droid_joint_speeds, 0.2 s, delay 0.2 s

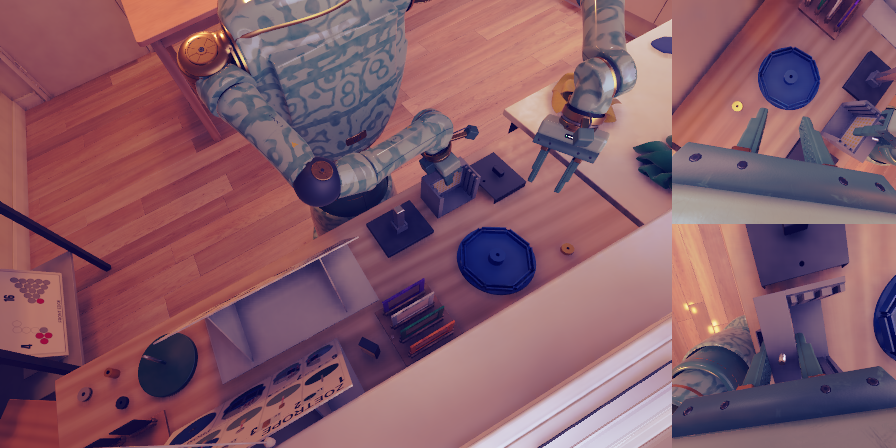R joints 77 -9 -106 90 -136 76 -7, 314 161 801, 0 24 -97, 100 1 1, 30. L joints 93 61 -96 102 -102 68 -45, 516 254 935, 18 -39 -90, -90 -43 0, 42. Torso joints 310. Base. Camera 777 -241 1609, -52 10 -85, 45 88 -17

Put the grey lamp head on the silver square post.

[0.09, 0.01, 0.07, 0.10, 0.03, 0.12, 0.11, 1.00, 0.00, 0.00, 0.00, 0.00, 0.00, 0.00, 0.00, 0.61, 0.000, 0.000, 0.000, 0.00]
